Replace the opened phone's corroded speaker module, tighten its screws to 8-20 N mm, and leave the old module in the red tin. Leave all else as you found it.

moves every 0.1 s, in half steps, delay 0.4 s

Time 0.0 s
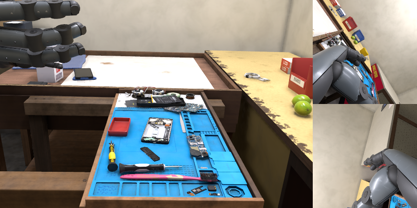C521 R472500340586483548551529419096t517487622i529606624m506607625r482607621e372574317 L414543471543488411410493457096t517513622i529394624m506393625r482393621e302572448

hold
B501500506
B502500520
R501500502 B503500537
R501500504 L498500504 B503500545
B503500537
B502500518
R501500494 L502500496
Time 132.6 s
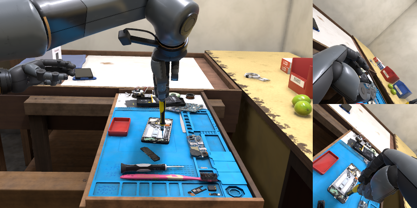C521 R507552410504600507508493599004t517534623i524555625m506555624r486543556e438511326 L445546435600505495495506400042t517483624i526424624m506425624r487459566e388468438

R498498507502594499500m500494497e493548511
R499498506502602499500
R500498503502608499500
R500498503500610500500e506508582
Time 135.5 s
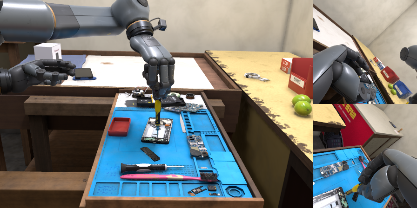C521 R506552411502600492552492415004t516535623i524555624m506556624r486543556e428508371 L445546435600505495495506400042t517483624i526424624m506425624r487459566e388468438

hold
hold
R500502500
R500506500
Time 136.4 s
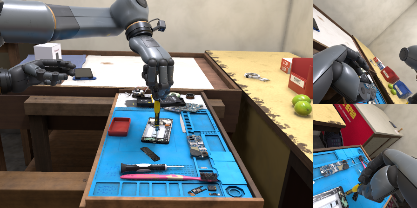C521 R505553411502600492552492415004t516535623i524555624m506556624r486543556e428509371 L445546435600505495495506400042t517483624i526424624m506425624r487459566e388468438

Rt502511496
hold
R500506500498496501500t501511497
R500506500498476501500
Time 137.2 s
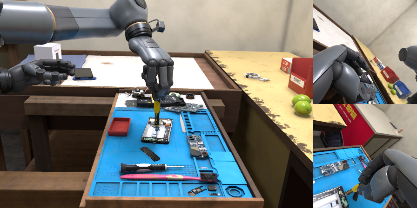C521 R505553412502600491558491419004t517535623i524555624m506555624r486543556e430510367 L444546435600505495495506400042t517483624i526424624m506425624r487459566e388468438

R497502500500402500500
R498502497500392500500
R496502495501390502500
R498504497501388502500
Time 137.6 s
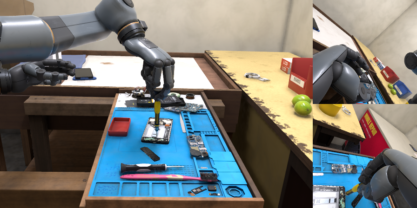C521 R505553412506600493588492453004t517535623i524555624m506555624r486543556e436516347 L445546435600505495495506400042t517483624i526424624m506425624r487459566e388468438

R498504497500388500500e491488418
R499504496500398500500
R501504494501406502500
R503506495501410502500
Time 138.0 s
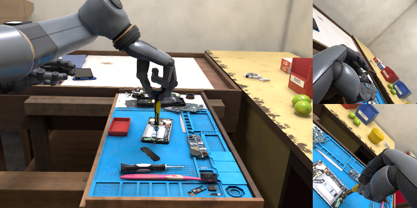C521 R505553412508600499595493531004t517535623i524555624m506555624r486543556e437517323 L445546435600505495495506400042t517483624i526424624m506425624r487459566e388468438

R503504495500410500500
R502504496500412500500
R503504498501420502500
R503504500501428502500
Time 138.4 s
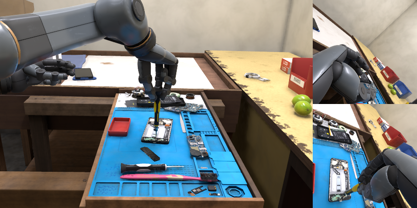C521 R505553411506600504552493585004t517535623i524555624m506555624r486543556e436513317 L445546435600505495495506400042t517483624i526424624m506425624r487459566e388468438

R502504499500432500500
R500504500500452500500
R498504501
R499504498498496501500
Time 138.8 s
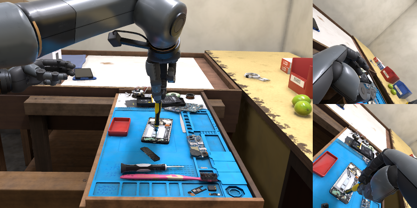C521 R505553410503600508495492600004t517535623i524555624m506555624r486543556e438512329 L445546435600505495495506400042t517483624i526424624m506425624r487459566e388468438

hold
hold
R503502500
R503500500
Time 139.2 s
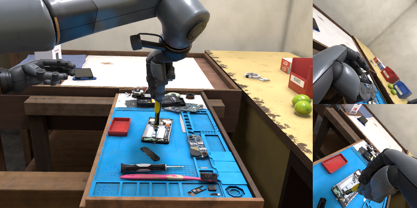C521 R505553410501600509474492596004t517535623i524555624m506555624r486543556e438509340 L445546435600505495495506400042t517483624i526424624m506425624r487459566e388468438

R504500499
R509500498t500507498i500497499m500496498
R514498499
R514496499500502500500
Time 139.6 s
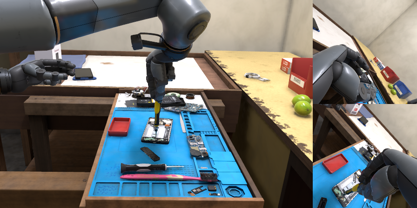C521 R505553410500600508474492596004t517535623i524555624m506555624r486543556e438509340 L445546435600505495495506400042t517483624i526424624m506425624r487459566e388468438

R512496498499518498500
R506496498499536498500
R499496496502544499500e504524408
R499494498503544500500t500509497i500495499m500495498
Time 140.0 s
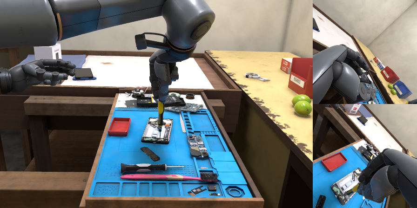C521 R507553410500600508474492596004t517535623i524555624m506556624r486543556e438506345 L445546435600505495495506400042t517483624i526424624m506425624r487459566e388468438

R500498500500552500500t500511496m500494497
R501500502500568500500i500494498
R498500501502580499500
R498500501503586500500
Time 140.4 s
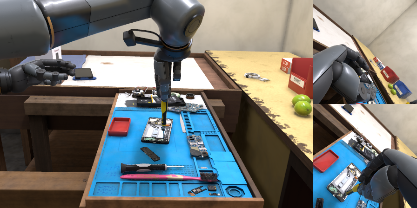C521 R508552409503600508503492600004t517535623i524555624m506556624r486543556e438511329 L445546435600505495495506400042t517483624i526424624m506425624r487459566e388468438

R500500503503590500500
R504498505500594500500
R504498505500598500500
R505498503502602499500
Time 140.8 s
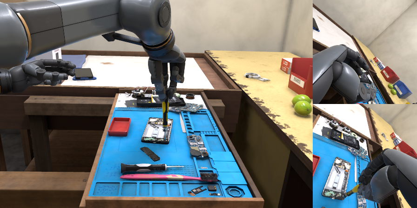C521 R509552409507600504555493583004t516535622i524555624m506556624r486543556e437511317 L445546435600505495495506400042t517483624i526424624m506425624r487459566e388468438

R505498503502604499500
R507498505500604500500
R507498505497604500500
R505500503497594500500
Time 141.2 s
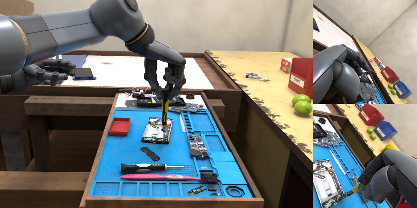C521 R510552410508600500596492526004t516535622i524555624m506556624r486543556e437514324 L445546435600505495495506400042t517483624i526424624m506425624r487459566e388468438

R504500502498580501500e480470610
R503502500498572501500e471454612
R503496500497550500500
R498494501
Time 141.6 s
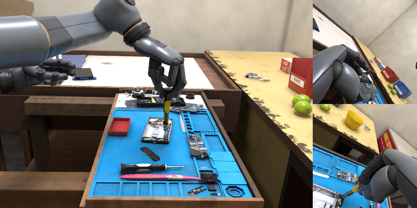C521 R511552411506600494589492455004t516535622i524555624m506556624r486543556e436514348 L445546435600505495495506400042t517483624i526424624m506425624r487459566e388468438

R499498498500504500500
hold
Rt502511497 L500500497
R502502503
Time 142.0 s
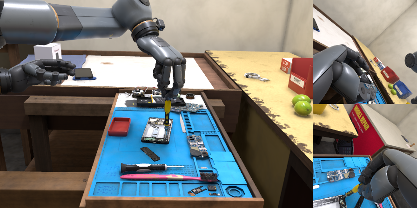C521 R511552411503600492568492427004t516535622i524555624m506556624r486543556e431508365 L445546435600505495495505400042t517483624i526424624m506425624r487459566e388468438

R505504503 L498500501
R505504503t501508498i500496499m500496498
Rt501507498i500497499
hold
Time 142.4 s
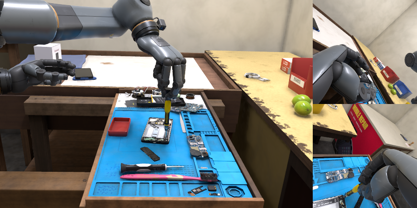C521 R512552411503600492567492427004t517535623i524555624m506555624r486543556e431508365 L445546435600505495495506400042t517483624i526424624m506425624r487459566e388468438

hold
R500498500
hold
hold
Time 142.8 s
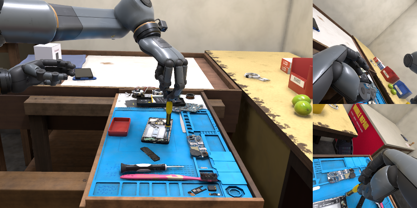C521 R513553411503600492567492427004t517535623i524555625m506556624r486543556e430508367 L445546435600505495495506400042t517483624i526424624m506425624r487459566e388468438

hold
R498500501
hold
R498500501
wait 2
R500502500
R500504500
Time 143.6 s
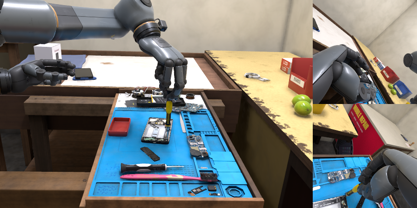C521 R512553411503600492567492427004t517535623i524555625m506556624r486543556e430508368 L445546435600505495495506400042t517483624i526424624m506425624r487459566e388468438

R500506500
R500506500
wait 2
R498506501500476500500t500510497i500495498m500495498
R497504502500450500500t501511496i500494498e538532406
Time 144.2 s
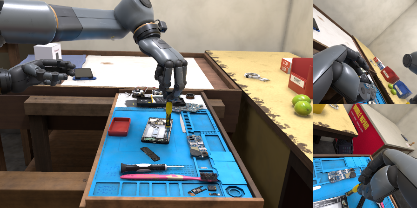C521 R513554411503600492567492427004t517535623i524555625m506556624r486543556e430508368 L445546435600505495495506400042t517483624i526424624m506425624r487459566e388468438

R498502497501442502500
R499502498501434502500
R496502498500414500500
R493502501500396500500
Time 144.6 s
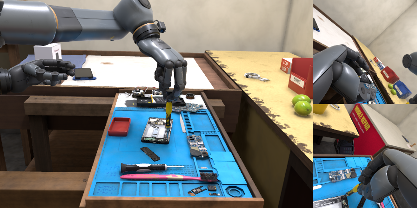C521 R512554412505600492576491435004t517535623i524555624m506555624r486543556e434511358 L444546435600505495495506400042t517483624i526424624m506425624r487459566e388468438

R493502498500388500500
R495502497500388500500
R496502495501392502500 L501500502
R496504495501398502500e497482454
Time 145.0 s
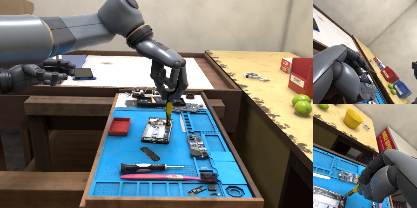C521 R512554412507600496599492485004t517535622i524555625m506556624r486543556e438515336 L445546435600505495495506400042t517483624i526424624m506425624r487459566e388468438

R498504494500404500500
R499504493500410500500
R501504492501416502500
R501504494501422502500
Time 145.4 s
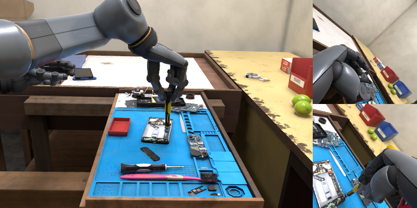C521 R511554412508600502579493561004t517535622i524555625m506556624r486543556e437513320 L445546435600505495495506400042t517483624i526424624m506425624r487459566e388468438

R500502497501428502500
R500502497500434500500
R499504498500458500500
hold
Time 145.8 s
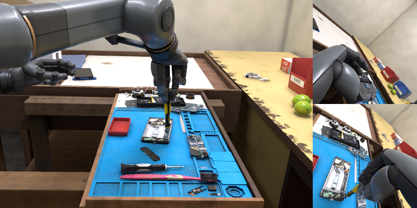C521 R510554410505600506527493596004t517535622i524555625m506556624r486543556e438511326 L445546435600505495495506400042t517483624i526424624m506425624r487459566e388468438

R500502497500498500500
hold
hold
Rt500508498
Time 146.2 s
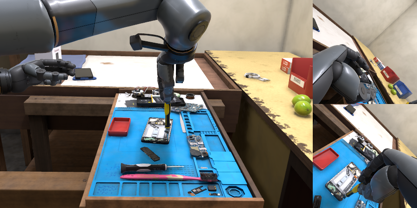C521 R510554410502600508489492599004t517535622i524555625m506556624r486543556e438509339 L445546435600505495495506400042t517483624i526424624m506425624r487459566e388468438

Rt500510498
R500498500t500510497
R500492500
R503490500500520500500t500508497i500495498
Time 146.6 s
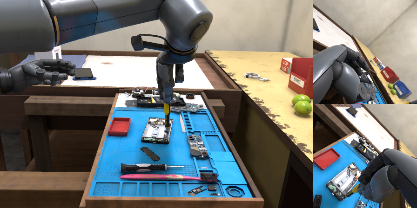C521 R510554410502600508489492599004t517535622i524555625m506556624r486543556e438509339 L445546435600505495495506400042t517483624i526424624m506425624r487459566e388468438

R502492503500548500500t500506498m500496498
R500496503500564500500t501507498e497508416
R500498503500572500500t501508498
R501500504500580500500t501510497m500495498
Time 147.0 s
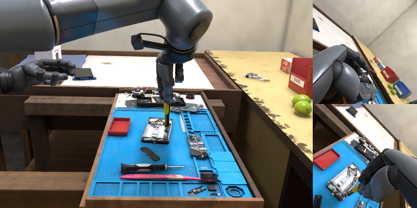C521 R510553410502600508490492599004t516535623i524555625m506556624r486543556e439509336 L445546435600505495495506400042t517483624i526424624m506425624r487459566e388468438

R499502508503584500500t501511496i500495498e492528471
R502500509503592500500e491560505
R505498506502602499500t501511497m500494497e493558533
R505498503502610499500t501510497i500494498
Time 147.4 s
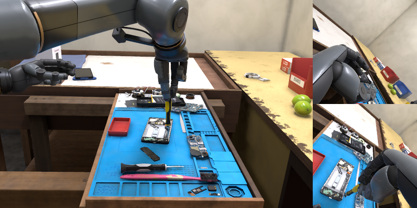C521 R511552410506600505538493592004t516534623i524555624m506556624r486543556e438510321 L445546435600505495495506400042t517483624i526424624m506425624r487459566e388468438

R507498502500614500500
R506498501500614500500
R504500499499614498500
R503500498497600500500
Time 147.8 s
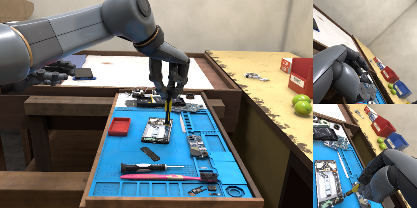C521 R511552412508600501588492546004t516535623i524555624m506556624r486543556e436520326 L445546435600505495495506400042t517483624i526424624m506425624r487459566e388468438

R499500498498580501500e484466605
R499502498498568501500e479450596
R499498496498558501500
R499494498498534501500
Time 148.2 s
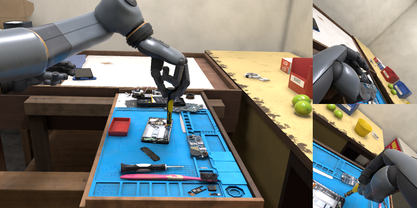C521 R513552411507600496594492466004t516535623i524555624m506556624r486543556e435519350 L445546435600505495495506400042t517483624i526424624m506425624r487459566e388468438

R497498500
Rt501509497i500495498m500495498
Rt501507498i500496499m500496498
hold
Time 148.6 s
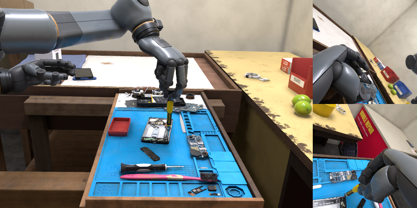C521 R513552411503600493569492428004t516535623i524555624m506556624r486543556e429510368 L445546435600505495495506400042t517483624i526424624m506425624r487459566e388468438

hold
R498500501
R497504500
Re504498492
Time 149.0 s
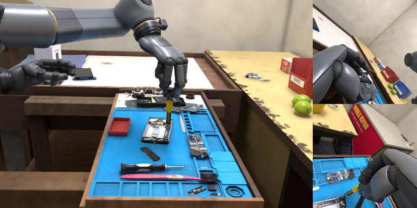C521 R513552411503600492568492427004t516535623i524555625m506556624r486543556e429510368 L445546435600505495495506400042t517483624i526424624m506425624r487459566e388468438

hold
hold
hold
hold
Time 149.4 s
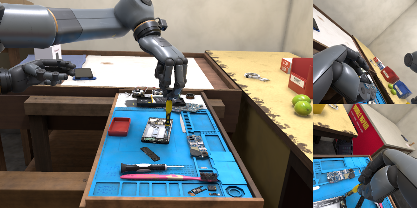C521 R512553411503600492568492427004t516535623i524555625m506556624r486543556e430510368 L445546435600505495495506400042t517483624i526424624m506425624r487459566e388468438

R501500502
hold
R500500503
hold
hold
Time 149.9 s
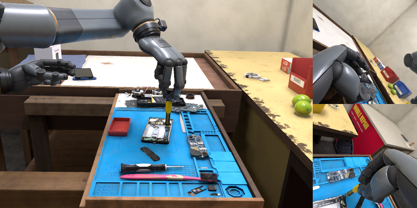C521 R512553411503600492568492427004t516535623i524555625m506556624r486543556e430510368 L445546435600505495495506400042t517483624i526424624m506425624r487459566e388468438

hold
R502500499
hold
hold
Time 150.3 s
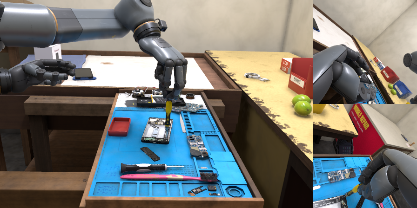C521 R512553411503600492568492427004t516535623i524555625m506556624r486543556e429510369 L445546435600505495495506400042t517483624i526424624m506425624r487459566e388468438

R500498500
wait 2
R500502500
R500506500
R500508500
R500506500
R500506500
